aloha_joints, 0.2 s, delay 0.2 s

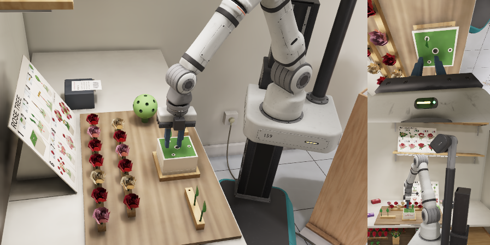R joints 47 26 114 1 38 109, 393 -356 123, 4 -3 -100, -39 92 -4, 28. Torso joints 487. Base. Camera 1344 -228 870, -82 -9 -57, -16 98 8
[0.823, 0.445, 1.987, 0.018, 0.659, 1.904, 0.26, 0.487, 0.000, 0.000, 0.000]

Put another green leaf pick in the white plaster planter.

[0.626, 0.538, 1.874, 0.007, 0.710, 2.112, 0.26, 0.487, 0.000, 0.000, 0.000]
